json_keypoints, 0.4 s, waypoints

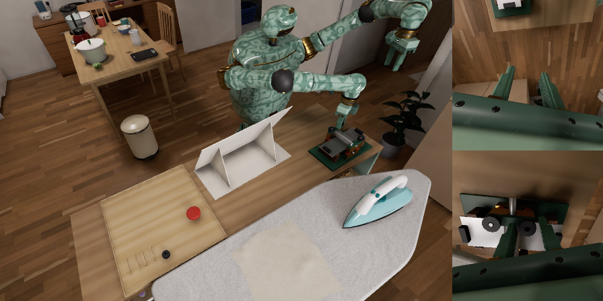R 518 96 111, 0 0 -100, -34 94 1, 37. L 524 304 334, 0 -1 -100, -95 32 0, 42. Base. Camera 1047 -766 889, -62 31 -72, 50 86 -6
{"right": {"points": [518.0, 94.9, 231.2, 527.1, 68.7, 111.0, 507.9, 122.3, 111.3]}, "left": {"points": [524.9, 304.8, 454.3, 494.9, 313.5, 334.3, 553.6, 293.7, 334.2]}, "base": [0.0, 0.0, 0.000]}

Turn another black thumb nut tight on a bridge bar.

{"right": {"points": [518.1, 94.9, 231.7, 517.8, 85.5, 111.6, 517.4, 105.5, 111.7]}, "left": {"points": [524.9, 304.6, 454.3, 495.0, 313.3, 334.4, 553.6, 293.5, 334.3]}}
